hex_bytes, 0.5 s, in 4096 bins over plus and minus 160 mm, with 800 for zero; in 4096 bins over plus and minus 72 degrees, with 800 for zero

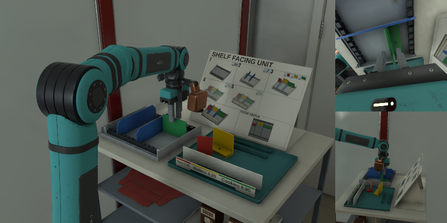R 14 572 1189, 0 100 0, 65 0 76, 28. Camera 658, -1 42 91, 100 2 0

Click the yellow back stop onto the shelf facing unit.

3248AA6517FE803875BDD
